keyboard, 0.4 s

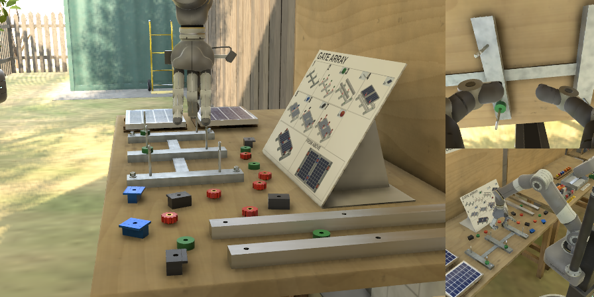R -71 226 1219, 0 100 -1, 2 -1 -100, 38, tips 0 -31 158, 30 122 160, 0 30 160, -30 125 157. Base. Camera 348, 0 25 97, 100 1 0

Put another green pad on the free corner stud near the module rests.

> d105 f23 s32 q7 index 0 -1 1
